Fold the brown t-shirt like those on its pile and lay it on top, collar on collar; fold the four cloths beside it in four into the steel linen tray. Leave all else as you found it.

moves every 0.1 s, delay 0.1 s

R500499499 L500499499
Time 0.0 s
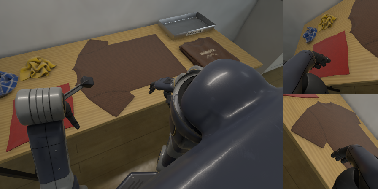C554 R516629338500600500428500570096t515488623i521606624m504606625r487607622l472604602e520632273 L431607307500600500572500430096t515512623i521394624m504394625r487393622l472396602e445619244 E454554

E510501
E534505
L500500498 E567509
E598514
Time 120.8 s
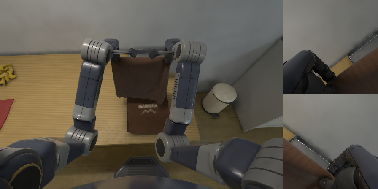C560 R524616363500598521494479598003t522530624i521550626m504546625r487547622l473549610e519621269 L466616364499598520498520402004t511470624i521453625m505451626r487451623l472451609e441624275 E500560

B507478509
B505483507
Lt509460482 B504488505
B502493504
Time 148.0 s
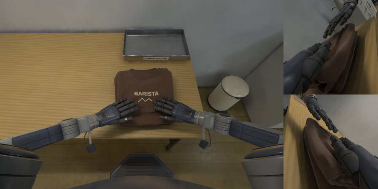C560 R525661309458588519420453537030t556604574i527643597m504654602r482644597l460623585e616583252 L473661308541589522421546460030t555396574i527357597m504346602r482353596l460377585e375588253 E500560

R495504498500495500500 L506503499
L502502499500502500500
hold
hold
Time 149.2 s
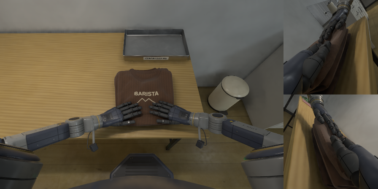C560 R524670309457588518418453533030t556604574i527643597m504654602r482644597l460623585e612593250 L474670308542589520419546464030t555396574i527357597m504346602r482353596l460377585e378594254 E500560

R501508500500500500500e495509496 L500509499e503506500
R500504499e497505498 Le502503500
R500502499 L500502500
hold
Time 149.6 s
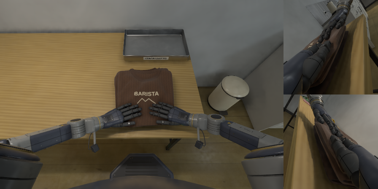C560 R524672309456588518418453533030t556604574i527643597m504654602r482645597l460623585e611595248 L474672308542589520419546464030t555396574i527357597m504346602r482353596l460377585e379596254 E500560

Lt500500501
Rt499500501
hold
hold
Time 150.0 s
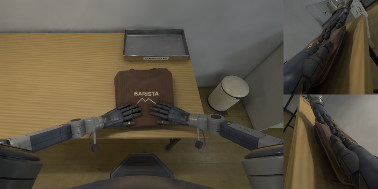C560 R524672309456588517418453533030t556604574i527643597m504654602r482645597l460623585e611595248 L475672308542589520419546464030t556396574i527357597m504346602r482353596l460377585e379596254 E500560

Lt501500500
R500501500 L500501499
Rl500499500e498503497 L500503499t501501500l500500501
R500502499t499501500 Lt499500501
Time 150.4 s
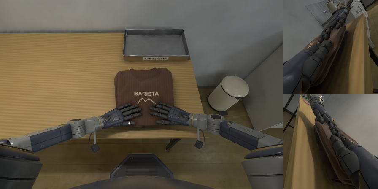C560 R524672309456588517418453533030t556604575i527643597m504654602r482645597l460623585e610595248 L475673308542589520419547464030t558397574i527357597m504346602r482353596l460377585e379596254 E500560

Re497504496 L499503500
L499503500
Rt497501500
Rt495502501 L499503500
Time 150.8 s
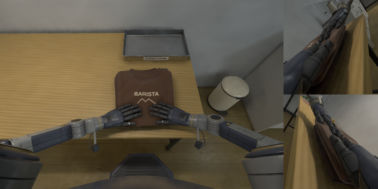C560 R524673309456588518418453533029t556604574i527643597m504654602r482645597l460623585e610597247 L475673308542588520419547464030t557397574i527357597m504346602r482353596l460377585e380597254 E500560

Rt496501501 Ll500501500
Rt499500501l499500501 Lt497499500
Rt501500500r501500501
Ll500501500
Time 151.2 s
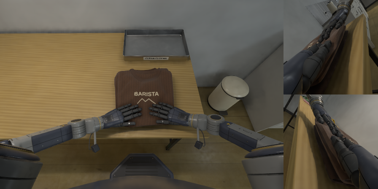C560 R524673309456588518418453533029t555604575i527643597m504654602r482645597l460623585e610597247 L475673308542588520419547464029t556396574i527357597m504346602r482353596l460378586e380597254 E500560

Lt498500501l500501500
Rt501499500 Ll500501499
R500500500l500499500 L499502500l500501499
R500494500t500500501e501499498 L499496500l500500498
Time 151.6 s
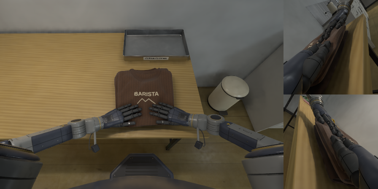C560 R524673309456588518418453533029t556604574i527643597m504654602r483645597l460623585e610597247 L475673308543588520419547464029t555396574i527357597m504346602r482353596l460378587e380597254 E500560

R500486500e503496495 L499488500l500499496
R500476500e506491493 L500478499t499500501l500498495
R500468499e507488492 L500468499l499497494
R502462498r499500500l501501500e509484490 L497462498t501500500l500499500
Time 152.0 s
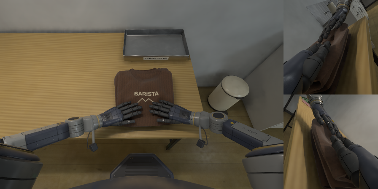C560 R524663309457588517418453533030t555604575i527643597m504654602r483645598l460622585e612593243 L474664308542589520419546464029t554396575i527357597m504346602r482353596l460377583e376590255 E500560

R505460498e509482489 L495460498l500501502e487472498
R507465499e506485488 L493465499t501500499e491481488
R509473499e503491488 L492472500501500499500t502500499l500501501e495493477
R509477499e502494488 L491477499t501500500e498500472
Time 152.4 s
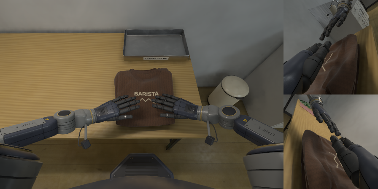C560 R527648309457588518418453533030t555604575i527643597m504654602r482645598l461623585e615586238 L472649308542588520419547464030t555396574i527357597m504346602r482353596l460378585e372582250 E500560

R509480499e500497488 L491481499e500501475
R508484499e499499489 L491485499t501500500e502501480
R504491499e499501494 L495491499499500500500t497499500e501501488
R501497500e499501499 Le501501496
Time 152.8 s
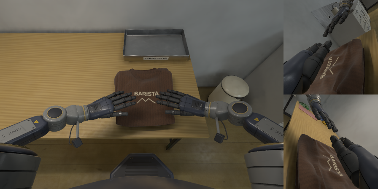C560 R530641309457588518418453533030t555604575i527643597m504654602r482645598l461623585e615585234 L468642308542588520419547464030t556396574i527357597m504346602r482353596l460378585e372582242 E500560

Lt499500500
hold
L500500499
L500499500501499500500
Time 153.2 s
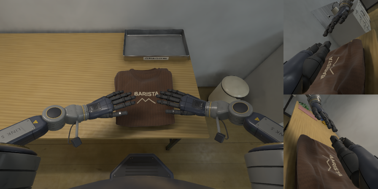C560 R530642309457588517418453533030t555604575i527643597m504654602r482645598l461623585e615585233 L468643308542588520419547464030t555396574i527357597m504346602r482353596l460378585e372582242 E500560

L500499502501496499500
L499499506502493498500
L498499509503490497500e506511486
L497500513504486496500e508514483
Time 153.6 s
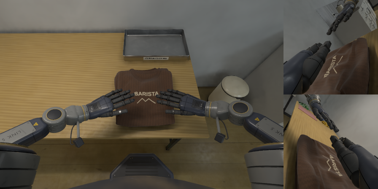C560 R530642309457588518418453533030t555604575i527643597m504654602r482645598l461623585e615585233 L468642311542587526425550457030t555396574i527357597m504346602r482353596l460378585e373585238 E500560

L495500516504483496500
L491500518504480497500
L488500520504476497500
L484502521503474498500
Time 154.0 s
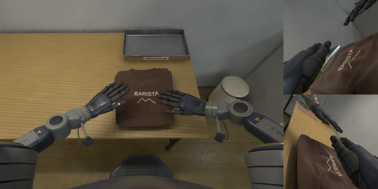C560 R530641309457588518418453533030t555604575i527643597m504654602r482645598l461623585e615585233 L464642320536582543443557440030t555396574i527357597m504346602r482353596l460378585e381595227 E500560

L480504521501472499500e531528474
L477507519499471500500e537529475
L476508515496472501500e542530478
L476509512493473502500e545530483
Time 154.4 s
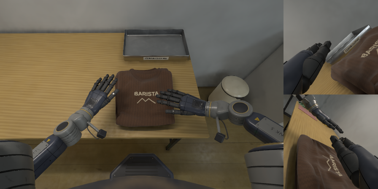C560 R530642309457588518418453533030t555604575i527643597m504654602r482645598l461623585e615585234 L454645329516583553474556421030t555396574i527357597m504346602r482353596l460378585e396607216 E500560

L478510509491474501500e547529490
L481509507489477501500e548527497
L484507505486480500500e549525505
L489504504485484499500e547523512
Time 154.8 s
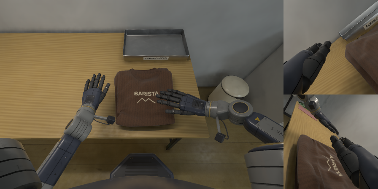C560 R530641309457588518418453533030t555604575i527643597m504654602r482645598l461623585e615585234 L445649332498591541504541409030t555396574i527357597m504346602r482353596l460378585e417619214 E500560

L492501503485488498500e543521518
L495497504486492498500e539518524
L497492504487496498500e534515528
L497488505488500497500e528512531
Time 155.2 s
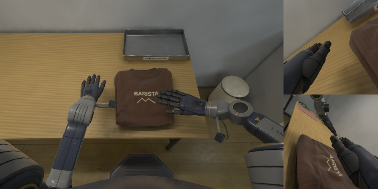C560 R530641309456588518418453533030t555604575i527643597m504654602r482645598l461623585e615585233 L442649333497598520517520404030t555396574i527357597m504346602r482353596l460378585e434627224 E500560

L496485505490502497500e522509533
L495482504491504498500e516507533
L494481503493506499500
L494482502495506500500
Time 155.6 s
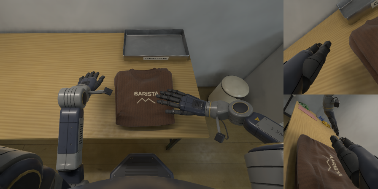C560 R530642309456588518418453533030t555604575i527643597m504654602r482645598l461623585e615585233 L441642335501600507511507401030t555396574i527357597m504346602r482353596l460378585e441630238 E500560

L493483501496506500500
L493485501496506500500
L494487500497505501500e498500520
L494490499498504501500
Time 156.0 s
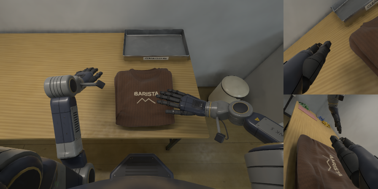C560 R530642309456588518418453533030t555604575i527643597m504654602r482645598l461623585e615585233 L438635335500600501503501400030t555396574i527357597m504346602r482353596l460378585e442630248 E500560

L495493499499503500500
L498496499
hold
hold
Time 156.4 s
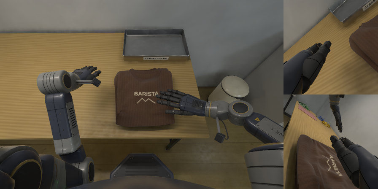C560 R530642309456588518418453533030t555604575i527643597m504654602r482645598l461623585e615585233 L437633335500600500500500400030t555396574i527357597m504346602r482353596l460378585e442630250 E500560

hold
hold
R499499502501502501500
R498498506503506503500
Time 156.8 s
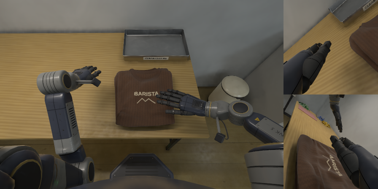C560 R530641310456588518419452534030t555604575i527643597m504654602r482645598l461623585e614586233 L437633335500600500500500400030t555396574i527357597m504346602r482353596l460378585e442630250 E500560

R498498510504510504500e493511488
R498498514505514505500e491512487
R500497518507518506500e486517481
R503497522508522506500e481521477
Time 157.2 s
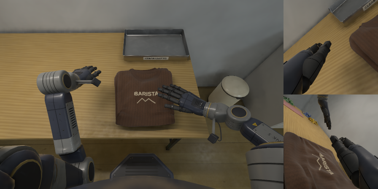C560 R529640317455583534431444545030t555604575i527643597m504654602r482645598l461623585e610592226 L437633335500600500500500400030t555396574i527357597m504346602r482353596l460378585e442630250 E500560

R508497525507526505500e475524476
R513498526505528504500e470527476
R519500525504531503500e465528477
R523503524502533502500
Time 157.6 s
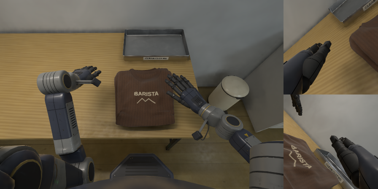C560 R536640329470576557459435564030t555604575i527643597m504654602r482645598l461623585e597603216 L437633335500600500500500400030t555396574i527357597m504346602r482353596l460378585e442630250 E500560

R525506520498533501500e457529485
R526508516494531500500e455528491
R525510511490529500500e453527497
R521511507486526501500e452526504
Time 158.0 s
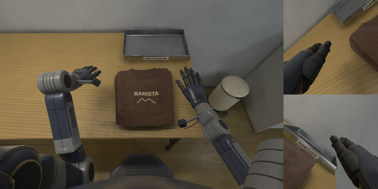C560 R548644337497581558494441581030t555604575i527643597m504654602r482645598l461623585e578615212 L437633335500600500500500400030t555396574i527357597m504346602r482353596l460378585e442630250 E500560

R515510504484522501500e453524511
R509507502483517502500e455522518
R504503501483512503500e460519524
R500499500483507503500e465516529
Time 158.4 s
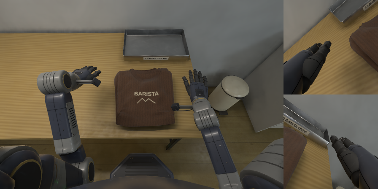C560 R553647337506593536519463591030t555604575i527643597m504654602r482645598l461623585e558625219 L437633335500600500500500400030t555396574i527357597m504346602r482353596l460378585e442630250 E500560

R498494500484502503500e471513532
R497489500485498503500e477511535
R496486500487495503500e483508535
R497483500489493502500
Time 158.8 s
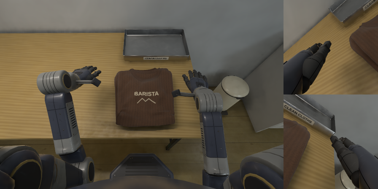C560 R552644337501599515519485597030t555604575i527643597m504654602r482645598l461623585e548629233 L437633335500600500500500400030t555396574i527357597m504346602r482353596l460378585e442630250 E500560

R499482499491492501500
R500483497493491501500
R501485497494492500500
R502486497496493499500e502500520
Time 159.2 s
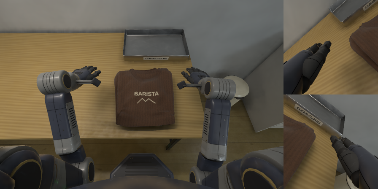C560 R552637336499600503507497600030t555604575i527643597m504654602r482645598l461623585e546630245 L437633335500600500500500400030t555396574i527357597m504346602r482353596l460378585e442630250 E500560

R502489497497494500500e505500515
R502493497498496500500
R500495498
L500499499
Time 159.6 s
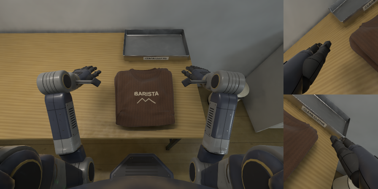C560 R552633335500600501500499600030t555604575i527643597m504654602r482645598l461623585e547630249 L437633335500600500500500400030t555396574i527357597m504346602r482353596l460378585e442630250 E500560

R500499499499500500500
hold
hold
Lt501500500
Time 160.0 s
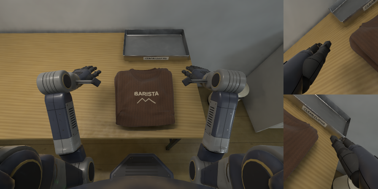C560 R552633335500600499500501600030t555604575i527643597m504654602r482645598l461623585e547630250 L437633335500600500500500400030t555396574i527357597m504346602r482353596l460378585e442630250 E500560

Lt513510505i499505506m500503503
Lt523535522i497514514m500512511r501506507l501501502
Lt511565540i495529523m499526519r503516515l503503505
Lt475587545i495530520m499538519r504531522l507510511
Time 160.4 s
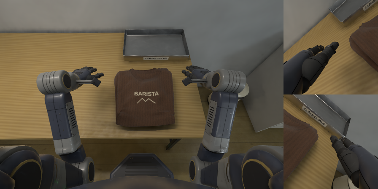C560 R552633335500600500500500600030t555604575i527643597m504654602r482645598l461623585e547630250 L437633335500600500500500400047t577427594i524370611m504359613r483360603l461378587e442630250 E500560

Lt444583530m500534512r504527517l510516515
R500500499 Lt450551512i499512506m500521505r502519510l508512510
Lt472528498r501512504
Lt488512497l502503502
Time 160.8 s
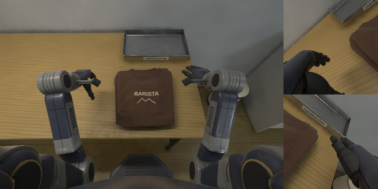C560 R552633335500600500500500600030t555604575i527643597m504654602r482645598l461623585e547630250 L437633335500600500500500400096t523506625i521394624m504393625r487389621l471393600e442630250 E500560

Rt501500500 Lt492506498m500501500l501503502
Rt513490505i499495506m500497503
Rt523465522i497485515m500486512r501494506l500498502 Lt497500500
Rt511435539i495471523m500472519r503485514l503494507
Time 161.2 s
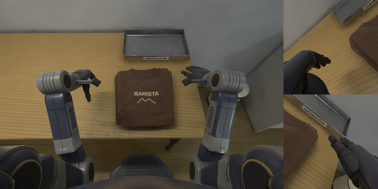C560 R552633335500600500500500600035t568594581i526638603m504649606r482644599l461623586e547630250 L437633335500600500500500400096t515512623i521396625m504394625r487393621l472396602e442630250 E500560

Rt475413545i495470520m500465517r505472519l508488513
Rt445417529m500471511r504471517l510486513
Rt447445510i499489505m500481505l507490508
Rt471471498m500490502r501489504l503496503
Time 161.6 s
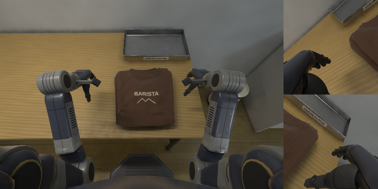C560 R552633335500600500500500600096t529498626i521608623m504612624r487612620l470608599e547630250 L437633335500600500500500400096t515512623i521396625m504394625r487393621l472396602e442630250 E500560

Rm500495501l502496503
Rt494496499
Rr500499500
hold
